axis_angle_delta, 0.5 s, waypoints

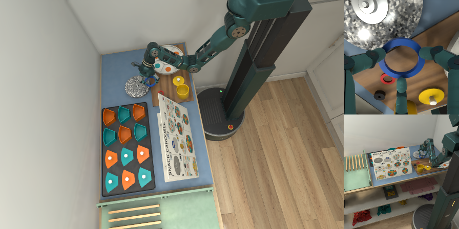R 546 -15 72, 0 0 -100, -89 -46 0, 62, tips 0 -37 152, 35 20 153, -35 20 153. Base. Camera 434 668 1117, 1 -37 -93, -99 14 -6

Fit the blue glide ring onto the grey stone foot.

position: 9.5 -0.4 1.2; rotation: 0.00 0.01 1.00 0.5; gripper: 4.7; thumb: 0.0 1.6 -0.5; index: -2.2 -1.3 -0.8; middle: 2.2 -1.3 -0.8
base: 0.0 0.0 0.0
